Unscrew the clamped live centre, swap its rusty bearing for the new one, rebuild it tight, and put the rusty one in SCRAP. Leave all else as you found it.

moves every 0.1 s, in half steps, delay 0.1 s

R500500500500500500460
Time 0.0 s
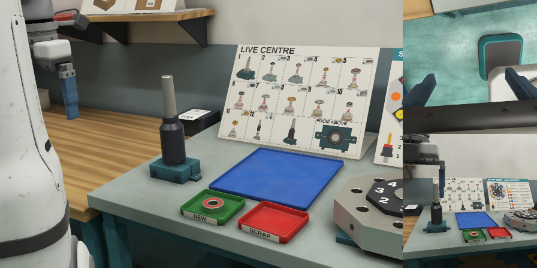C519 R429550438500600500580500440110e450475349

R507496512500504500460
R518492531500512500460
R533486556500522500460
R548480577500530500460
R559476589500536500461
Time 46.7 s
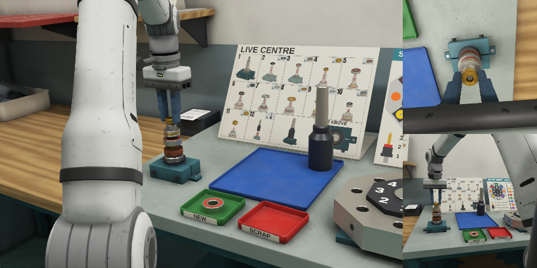C519 R477575497500600500409500542025e469488410

hold
hold
R500500500500500500500
R500500500500500500510
R500500500500500500509
hold
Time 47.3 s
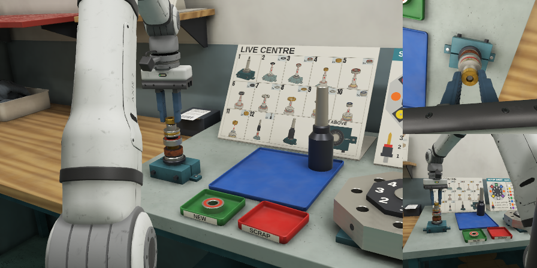C519 R477575497500600500405500530026e469488410

hold
R500500500500508500500
R500500500500546500500
R500500500500588500500
R500498498500612500500
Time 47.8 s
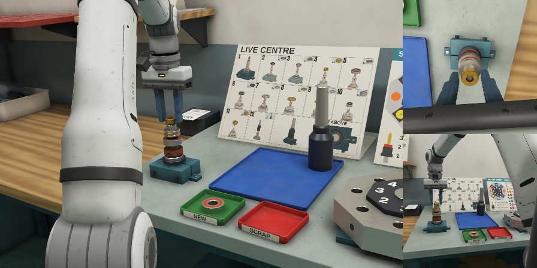C519 R477575498500600500418500558034e469488410

R500498498500618500500
R500498500500618500500
R500500500500618500500
R500500500500618500500
R500500500500618500500
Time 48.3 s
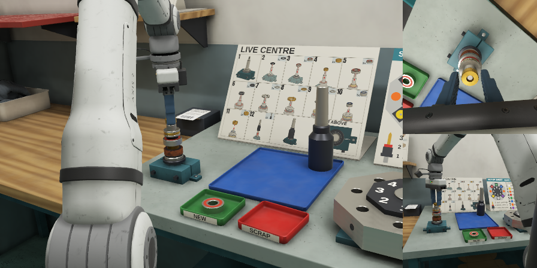C519 R477575497500600500509500600034e469488410

R500500500500616500500
R500500500500616500500
R500500500500618500500
R500498500500618500500
R500500500500618500500
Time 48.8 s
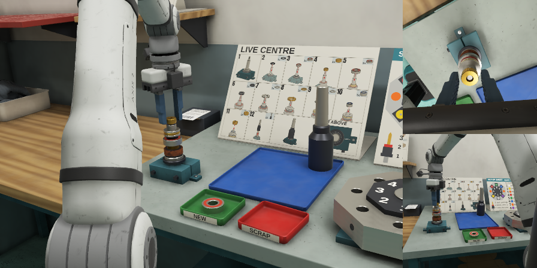C519 R478575497500600500591500542034e469488410

R500500500500618500500
R500500498500618500500
R500500500500616500500
R500498500500616500500
R500500500500618502500
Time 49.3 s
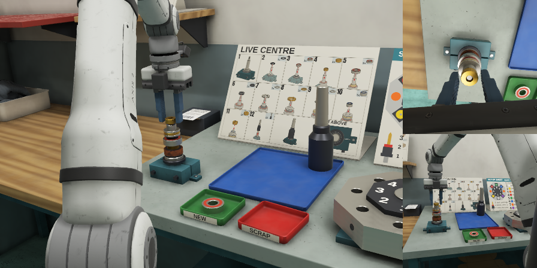C519 R478575497500600500582500443034e469488410

R500500500500618502500
R500500500500618500500
R500498500500618500500
R500500500500618500500
R500500498500618500500
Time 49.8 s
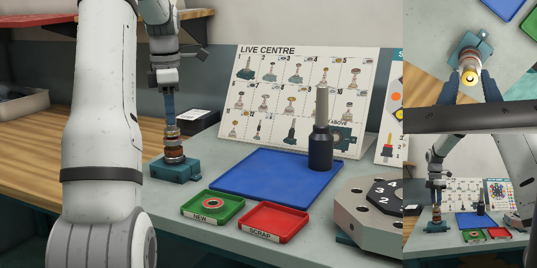C519 R478575497500600500501500400034e469488410

R500500500500616500500
R500498500500616500500
R500498500500618500500
R500500500500618500500
R500500500500610500500
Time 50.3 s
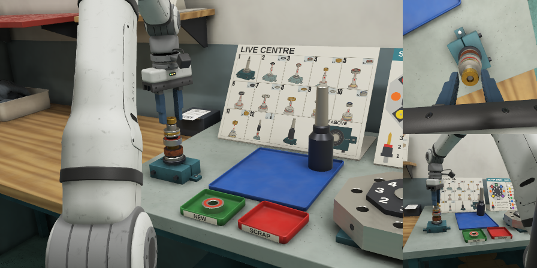C519 R478575497500600500409500458034e469488410

R500500500500570500500
R500500500500528500500
hold
R500500500500500500466
hold
